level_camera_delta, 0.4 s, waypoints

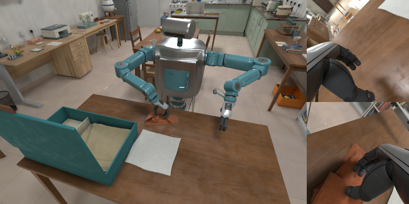R 28 752 850, -16 99 1, 98 16 -9, 35, tips 15 22 124, 21 72 125, 4 72 125. L 378 690 693, 0 100 0, 32 0 95, 64, tips 15 -7 124, 21 -86 125, 4 -86 126. Base. Camera 1592, -1 60 80, 100 2 0

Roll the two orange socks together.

R519498499498500481509t500495500i500505500m500505500 L500500500500500500501t500500500i500500500m500500500
